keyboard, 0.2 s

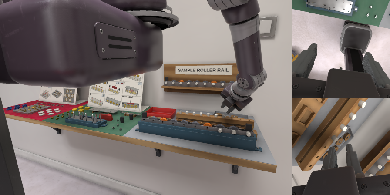R 342 224 679, 7 68 73, -57 -58 59, 22. L -304 15 715, 0 100 0, 91 0 -41, 94. Base. Camera 326, -1 24 97, 100 4 0

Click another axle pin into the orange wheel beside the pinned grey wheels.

R> d3 f6 w16 i1 q17 l17
